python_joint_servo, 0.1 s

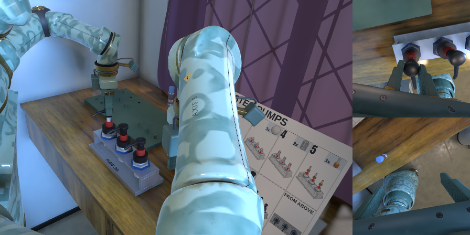R joints 126 53 -82 116 -117 134 -163, 441 -233 283, 0 0 -100, 0 -100 0, 110. L joints 126 66 -104 131 133 -107 93, 413 271 160, 0 0 -100, -9 -100 0, 28. Torso joints 198. Base. Camera 259 -546 614, 37 78 -50, 92 -39 8
right.servo_j([2.194, 0.930, -1.435, 2.024, -2.049, 2.343, -2.847])
right.gripper.move(0.110)
left.servo_j([2.192, 1.152, -1.812, 2.283, 2.330, -1.876, 1.618])
left.gripper.move(0.028)
torso.move(0.198)
base.move(0.000, 0.000, 0.000)

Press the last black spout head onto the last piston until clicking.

left.servo_j([2.176, 1.155, -1.814, 2.288, 2.308, -1.864, 1.611])
left.gripper.move(0.000)
